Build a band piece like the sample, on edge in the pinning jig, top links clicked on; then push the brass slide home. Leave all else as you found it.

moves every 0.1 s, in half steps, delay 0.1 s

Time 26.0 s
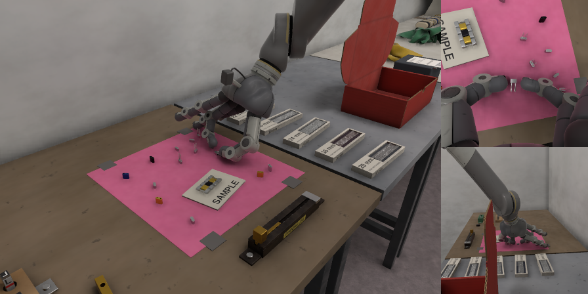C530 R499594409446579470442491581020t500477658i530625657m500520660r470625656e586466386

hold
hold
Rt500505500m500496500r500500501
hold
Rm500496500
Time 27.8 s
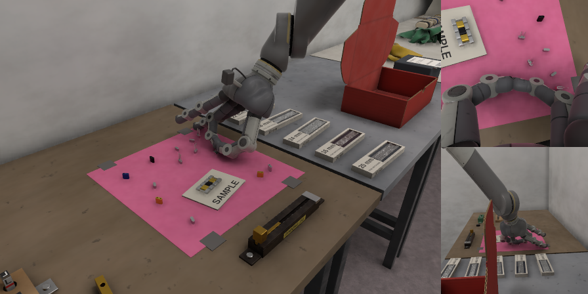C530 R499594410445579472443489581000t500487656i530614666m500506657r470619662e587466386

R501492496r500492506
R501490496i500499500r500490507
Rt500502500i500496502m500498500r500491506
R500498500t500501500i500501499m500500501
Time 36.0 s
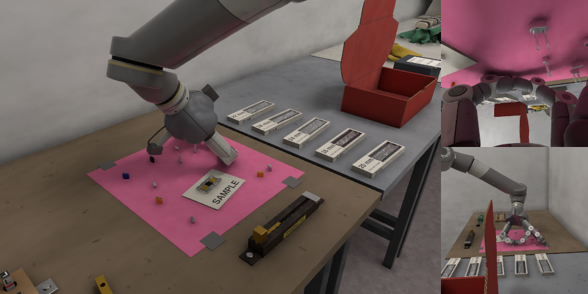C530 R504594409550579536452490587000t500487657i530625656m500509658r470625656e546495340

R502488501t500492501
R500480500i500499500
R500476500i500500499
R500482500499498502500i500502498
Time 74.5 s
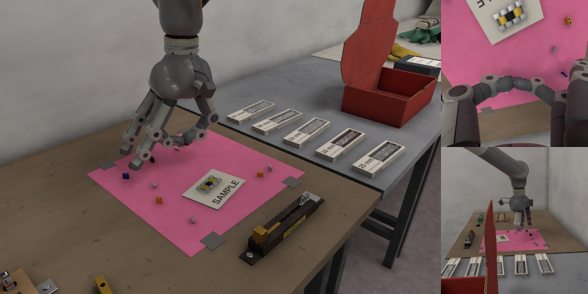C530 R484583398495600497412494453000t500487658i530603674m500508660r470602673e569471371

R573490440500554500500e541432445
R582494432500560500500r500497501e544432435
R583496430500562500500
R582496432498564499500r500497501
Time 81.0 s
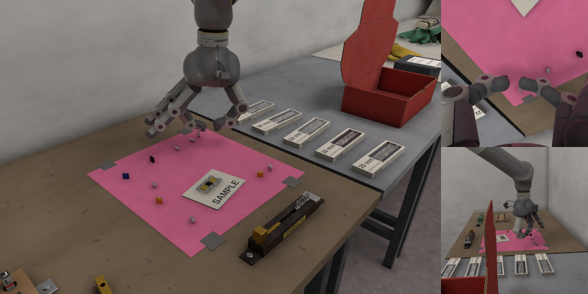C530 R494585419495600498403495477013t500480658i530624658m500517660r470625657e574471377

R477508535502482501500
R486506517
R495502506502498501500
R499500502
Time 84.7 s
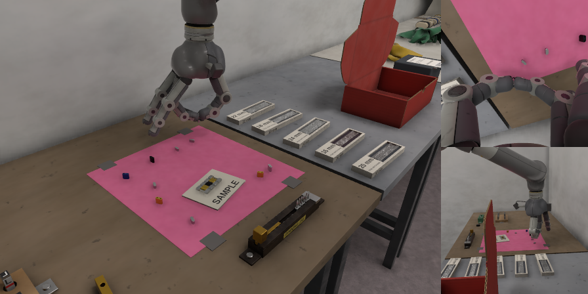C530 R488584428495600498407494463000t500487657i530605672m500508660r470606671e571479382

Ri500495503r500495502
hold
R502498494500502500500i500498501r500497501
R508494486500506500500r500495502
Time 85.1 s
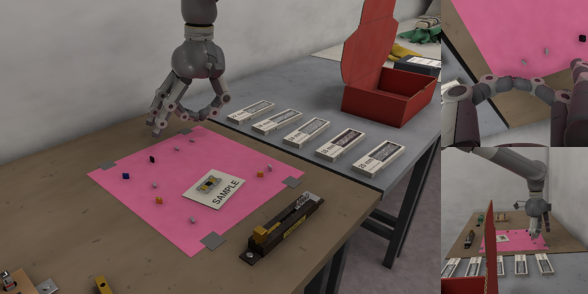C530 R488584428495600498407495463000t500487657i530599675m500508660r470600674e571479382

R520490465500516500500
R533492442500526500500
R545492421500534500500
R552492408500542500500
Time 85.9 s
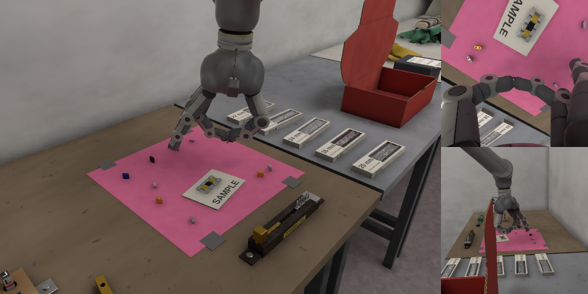C530 R506581396493600501401493512000t500487657i530598675m500508660r470595676e581455363

R555500401500544497500
R555500401498544499500
R555502401498546499500
R553502404498544499500
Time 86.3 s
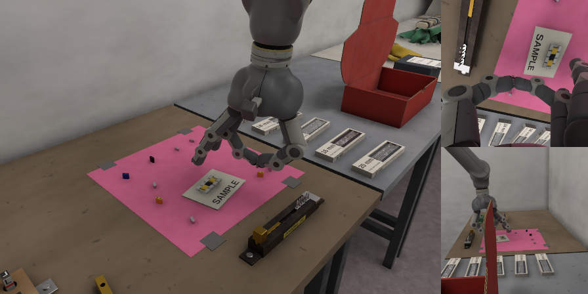C530 R519582374494600503411494546000t500487657i530598675m500508660r470595676e589446349

R546504416498538499500
R538506436498532499500
R524508460498520499500
R510510480500508497500
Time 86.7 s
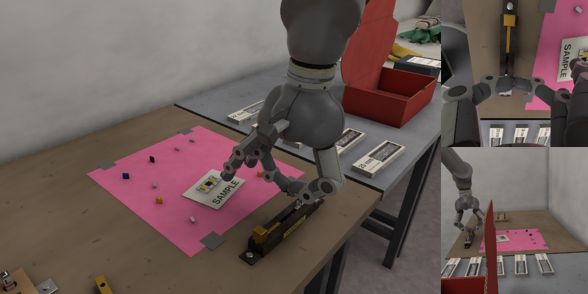C530 R528583357495600504427494568000t500487657i530598675m500508660r470595676e595441338

R503518492
R501524498500500500500
R500520500
R500514500
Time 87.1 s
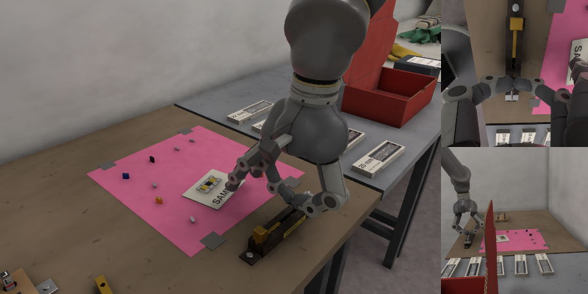C530 R529587356496600504428494570000t500487657i530598675m500508660r470595676e593441337

hold
hold
hold
R499504502
R499508502
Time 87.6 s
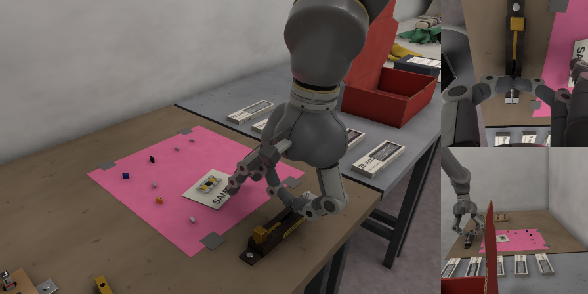C530 R529588356496600504428494570000t500487657i530598675m500508660r470595676e592442338

R502508501
R502506501
R502506501
R502504501
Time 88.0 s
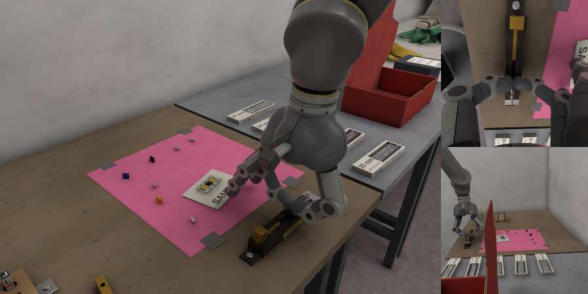C530 R529590356496600504428494570000t500487657i530598675m500508660r470595676e591443338

R503502502
hold
hold
hold
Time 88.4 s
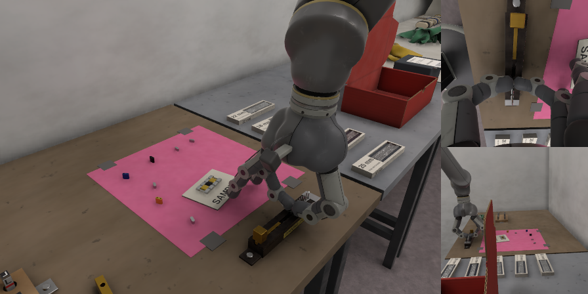C530 R529590356496600504428494570000t500487657i530598675m500508660r470595676e591443338

Rt500502499m500497499
Rt500499500m500499500
Rt500498500m500502500
Rt500497500m500503500
Rt500496500m500504500
Rt500494500i500508496m500507500r500508496
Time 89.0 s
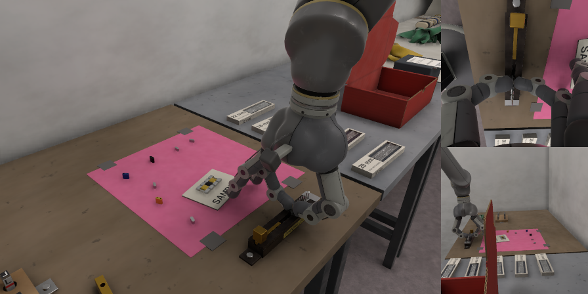C530 R529590356496600504428494570001t500485657i530598675m500510660r470595676e591443338

Ri500515491r500517491
Ri500515491r500517490
Rt500500501i500512492m500502500r500516489
Rt500501500i500510492r500514490
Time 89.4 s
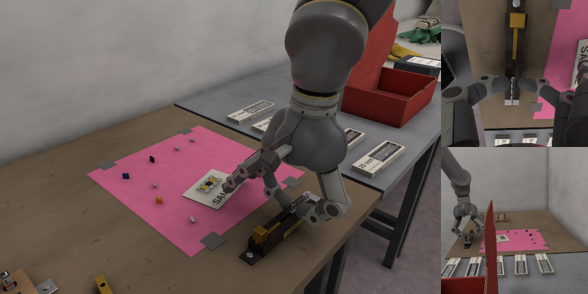C530 R529590356496600504428494570013t500480657i530611668m500516660r470609669e591443338

Ri500507494
Ri500508493r500506495
Ri500509492
Ri500505496
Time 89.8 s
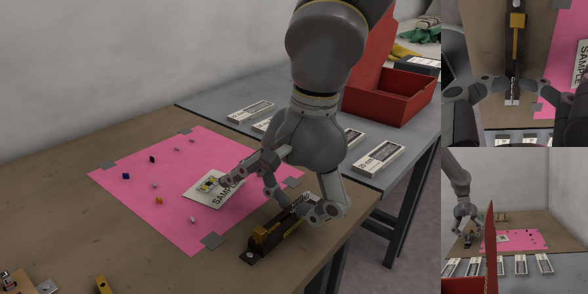C530 R529590356496600504428494570013t500481657i530619662m500517660r470623658e591443338

Ri500504497r500504496
R500496500i500502498
R500488500i500501499
R502478501i500501499
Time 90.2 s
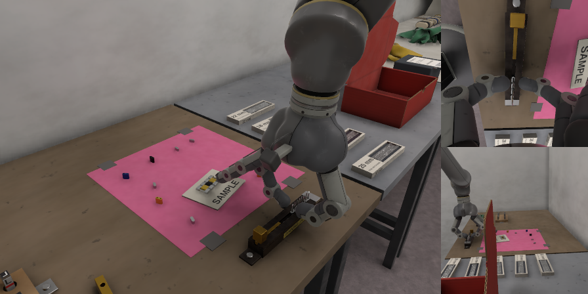C530 R529590356496600504428494570013t500481657i530624658m500517660r470621660e591443338

R502470501
R498472503500502500500
R497482508500504500500
R493490522500512500500
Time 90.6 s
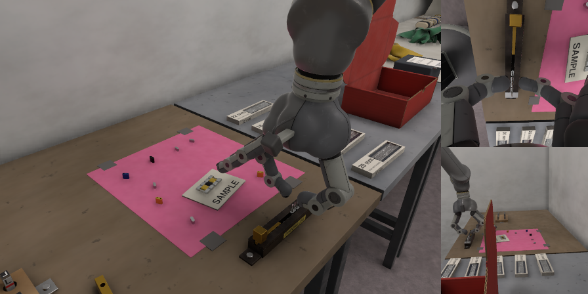C530 R529584357496600504429494570013t500481657i530623658m500517660r470622660e595441337

R488494544500524500500
R482498565498536499500
R476502583500546500500
R473506586500548500500
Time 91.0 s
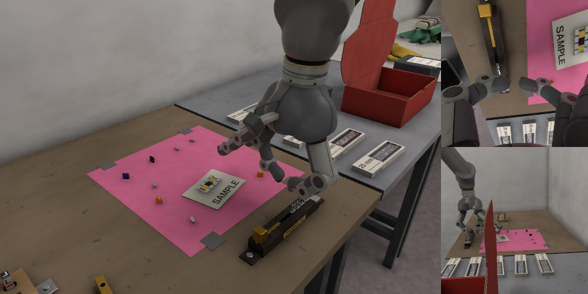C530 R527583366497600504442495582013t500481657i530623658m500517660r470622660e593442340

R477510581500544500500
R480512568502538501500
R486512550502528501500
R491510531502518501500
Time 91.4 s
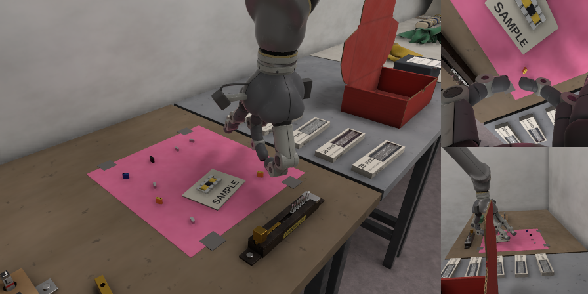C530 R521585383499600505473495596013t500481657i530623658m500517660r470622660e584447345

R495508516502510501500
R498506506
hold
hold
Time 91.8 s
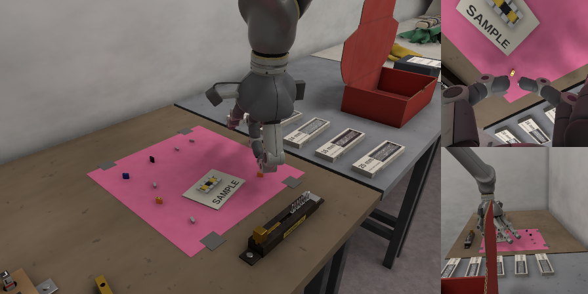C530 R520587388499600506482494598013t500481657i530623658m500517660r470622660e582450346

hold
R501508498500496500500
R501518498500492500500
R502526501
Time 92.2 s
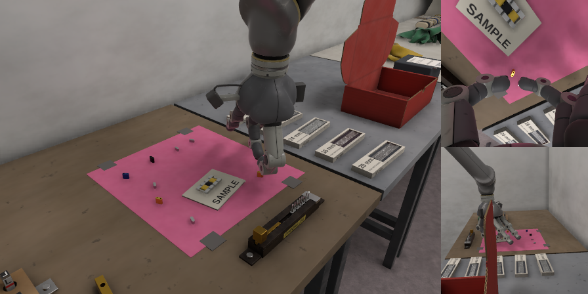C530 R520588388499600506480494598013t500481657i530623658m500517660r470622660e581450346

R502528501500496500500
R501526498
R500518500
R500510500
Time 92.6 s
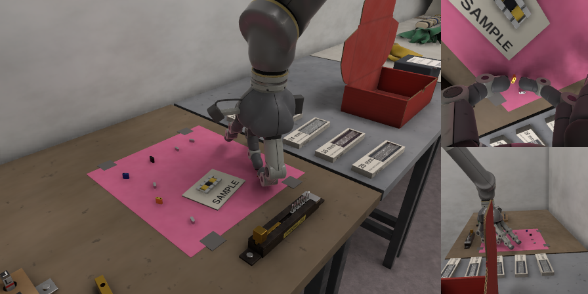C530 R520594388499600506477494597013t500481657i530623658m500517660r470622660e578452348

R500506500
hold
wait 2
Rt500505501m500495500r500503497
hold
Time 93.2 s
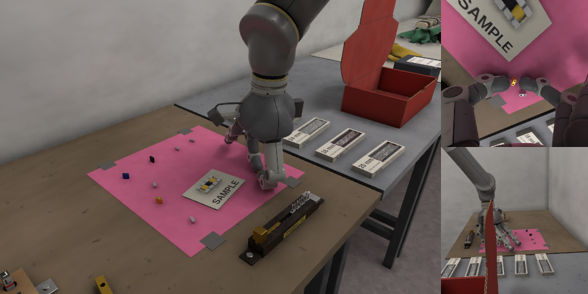C530 R520595388498600506477494597013t500481657i530623658m500517660r470622660e578453348

Rm500495500
Rt500504500m500495500
Rt500504500m500495500
Rt500501499i500501499m500496498
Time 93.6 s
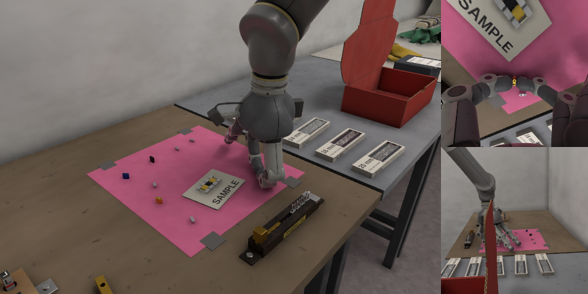C530 R520595388498600506477494597003t500485658i530623658m500512660r470621660e578453348

Rt500506495i500498502m500489492r500500499
Rt500510492i500494505m500481487r500497503
Rt500512492i500491507m500480487r500494505
Rt500512493i500491507m500480488r500494505
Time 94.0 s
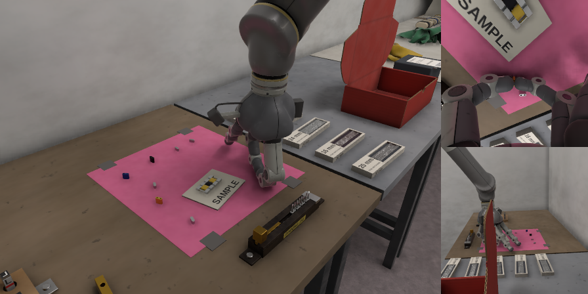C530 R520595388498600506477494597000t500487657i530621661m500509659r470618663e578453348

R500494500i500492506r500493505
R500486500i500492505r500494504
R500478500i500494504m500480487r500496503
R500468500i500495503r500495503
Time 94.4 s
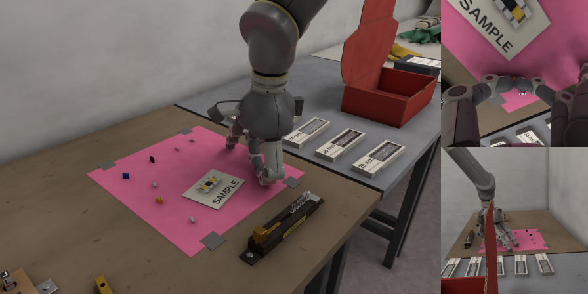C530 R520594388498600506477494597000t500487657i530610669m500509659r470610669e578452348

R500462500i500494503r500496502
R500462500
R500470500i500495502r500497502
Ri500495502r500495503
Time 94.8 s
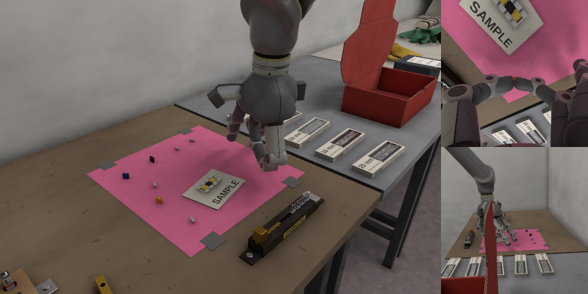C530 R520586388498600506477494597000t500487657i530602673m500509659r470605672e583449346

Ri500494503
Ri500495502r500499501
Rr500499500
R501498498r500501499
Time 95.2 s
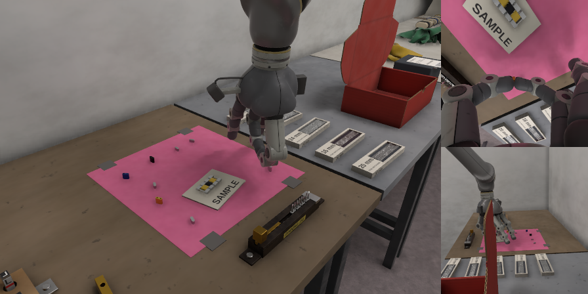C530 R520584388498600506477494597000t500487657i530596676m500509659r470601674e583448346

R505494494500496500500
R515488478500486500500r500498500
R525486459500472500500
R537490437498460499500r500496502
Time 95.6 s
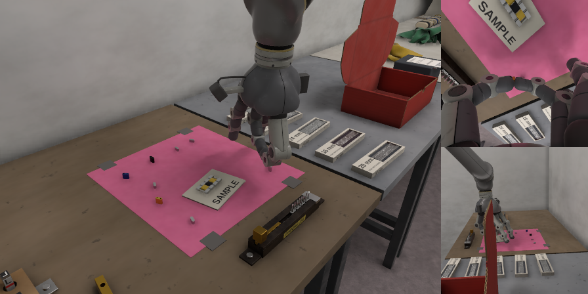C530 R522583386498600505473494596000t500487657i530594676m500509659r470601674e586447345

R546494419498450499500r500496502
R548498420498450499500
R542504431498456499500
R528508451498468499500
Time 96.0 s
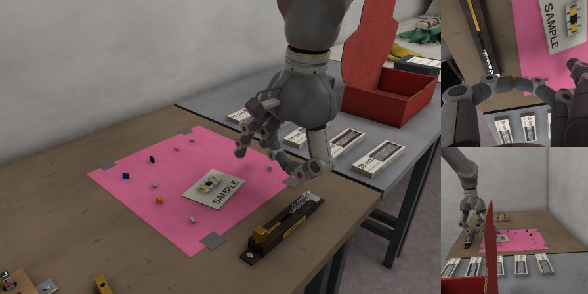C530 R531581370497600504441495581000t500487657i530594676m500509659r470596676e596441341

R517510472500482497500
R507510488
R501512496498498499500
R500508500
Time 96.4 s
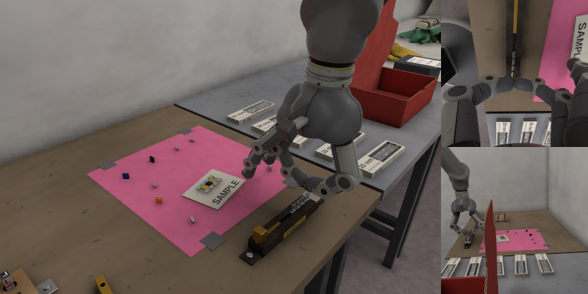C530 R535584362497600504429495570000t500487657i530594676m500509659r470595676e598439339

hold
hold
R500504500
R499508502
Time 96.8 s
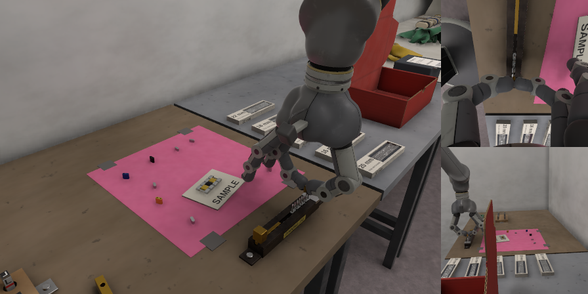C530 R535585362497600503428496569000t500487657i530594676m500509659r470595676e598440340

R500508500
R500506500
R500506500
hold
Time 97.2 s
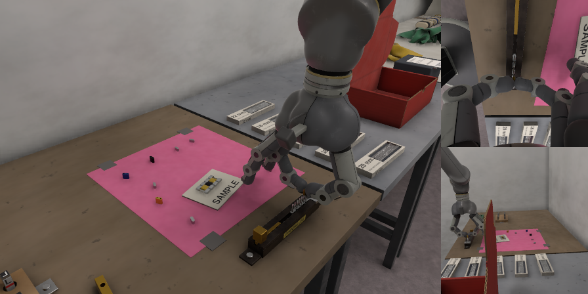C530 R535586362497600503428496570000t500487657i530594676m500509659r470595676e596440340

R502502501
hold
R500500500
hold
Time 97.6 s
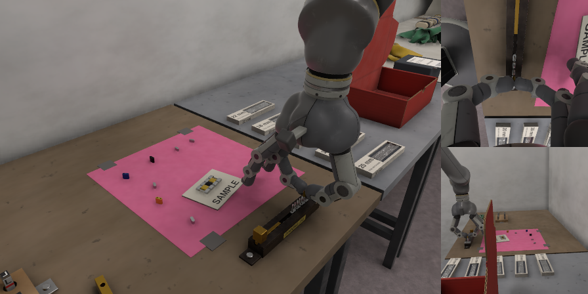C530 R535587362497600503428496570000t500487657i530594676m500509659r470595676e596441340

hold
hold
R500502500
R500508500
R500514500
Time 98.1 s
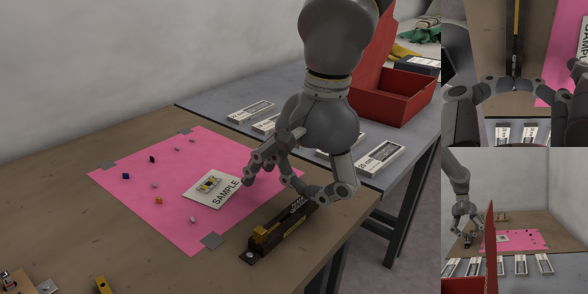C530 R535587362497600503428496570000t500487657i530594676m500509659r470595676e596441340

R500514500
R500510500
hold
R502502501
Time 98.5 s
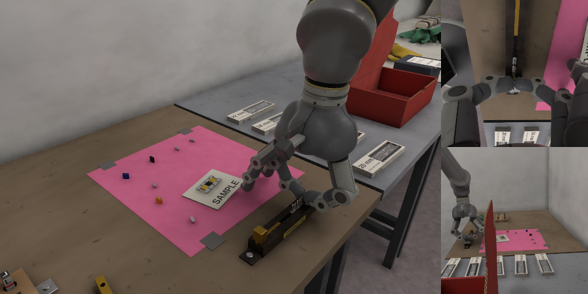C530 R535590362497600503428496570000t500487657i530594676m500509659r470595676e593442341

hold
hold
Rt500511494m500482489
Rt500505497m500491495
Rt500499500m500499500
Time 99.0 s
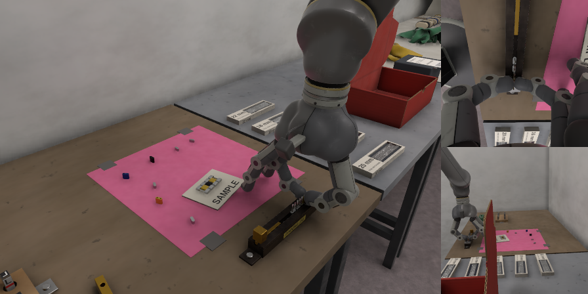C530 R535590362497600503428496570000t500487657i530594676m500509659r470595676e593442341

Rt500498500m500501500
Rt500497500m500503500
Rt500496500m500504500
Rt500495500i500511494m500506500r500511494
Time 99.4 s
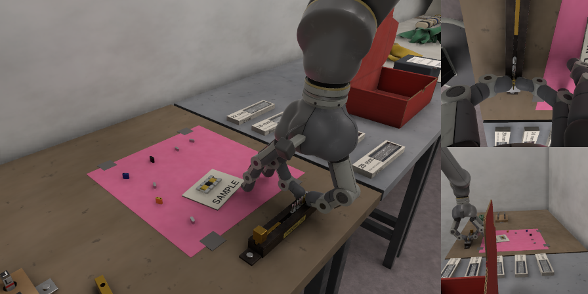C530 R535590362497600503428496570004t500484657i530594676m500512660r470595676e593442341

Rt500497500i500520489r500519490
Rr500520488
Ri500514491r500514490
Rt500500501i500512491r500505496
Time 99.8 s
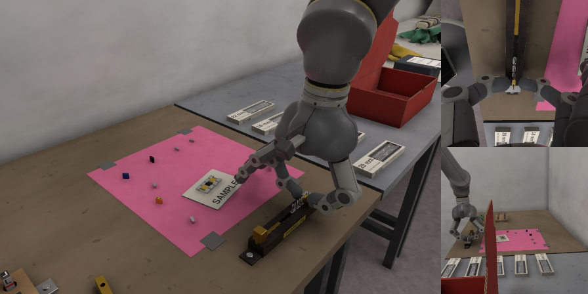C530 R535590362497600503428496570012t500481657i530613666m500517660r470614666e593442341

Ri500510492r500505496
Rr500506495
hold
Ri500502499r500505496
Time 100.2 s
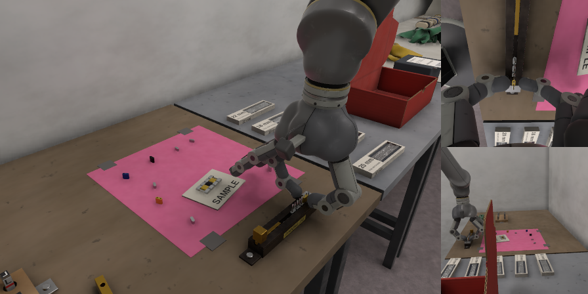C530 R535590362497600503428496570013t500481658i530623658m500517660r470617663e593442341

Rr500505496
R500494500r500505496
R500486500r500504496
R500478500
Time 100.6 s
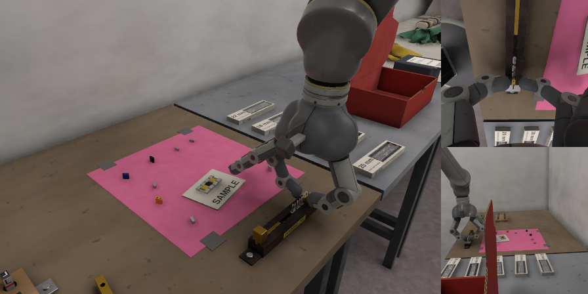C530 R535589362497600503428496570013t500481658i530625657m500517660r470622659e594442341

R500472500r500503497
R496476502500502500500r500505496
R491486505500506500500
R470494515500518500500r500503497
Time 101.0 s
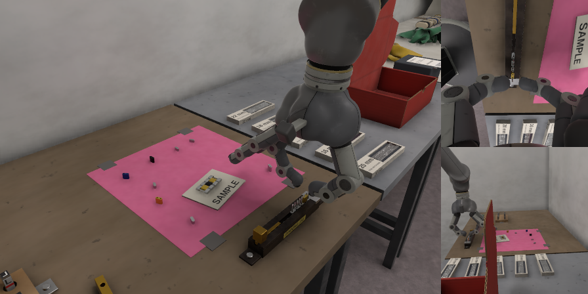C530 R535584363497600503429495570013t500481658i530625657m500517660r470623658e598440340

R446494529500532500500
R425496543500546500500
R409498553500556500500
R400500559502562501500
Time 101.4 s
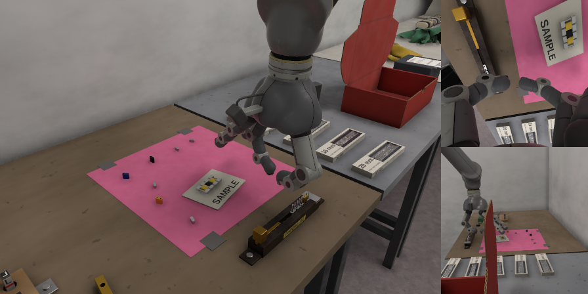C530 R522583370498600504452496588013t500481658i530625657m500517660r470625657e590443341

R397502559502564501500
R397502559502562501500
R396504561502562501500
R399506557502562501500
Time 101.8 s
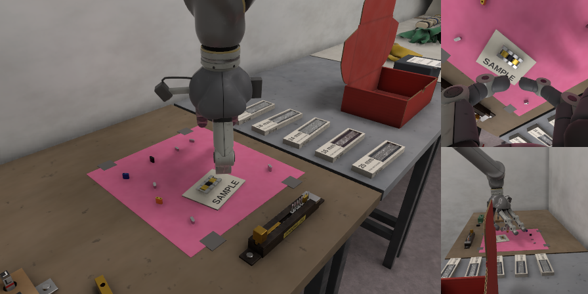C530 R499583383501600505499495600013t500481658i530625657m500517660r470625657e573456343

R400506556503560502500
R408506552503554502500
R418508550500548503500
R429508541500542503500
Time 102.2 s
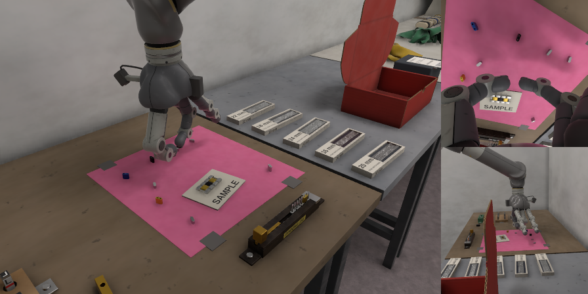C530 R478585395504600505543494590013t500481658i530625657m500517660r470625657e556476347

R446508533503532502500
R463506521503522502500
R480504512500512503500
R492502507
